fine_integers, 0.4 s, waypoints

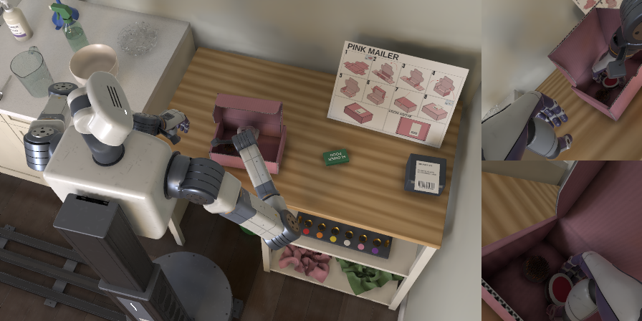R 469 -202 819, 0 0 -100, 97 24 0, 55, tips 15 13 125, 21 83 126, 3 83 125, -12 78 122, -28 80 109. L 389 -6 963, 10 -3 -99, -95 31 -10, 21, tips 15 -29 124, 21 -65 125, 4 -65 126, -13 -65 121, -28 -68 109. Base. Camera -503 -559 2399, 49 19 -85, 26 -96 -7
46894,-20162,81905,19304,24785,21,5512,1498,1262,12450,2058,8252,12553,310,8295,12535,-1202,7814,12186,-2814,8000,10943,38898,-616,96341,-18123,24886,-1278,2089,1478,-2907,12409,2147,-6460,12499,358,-6532,12573,-1251,-6528,12138,-2778,-6769,10900,0,0,0

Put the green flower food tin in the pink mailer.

46898,-20150,81944,19304,24786,20,9600,1503,-1206,12345,2068,10594,12442,412,10579,12541,-1216,10613,12177,-2872,10386,10243,38897,-620,96345,-18122,24886,-1279,2111,1457,-2915,12467,2067,-6517,12553,356,-6526,12576,-1251,-6544,12143,-2764,-6770,10894,-2,-16,1
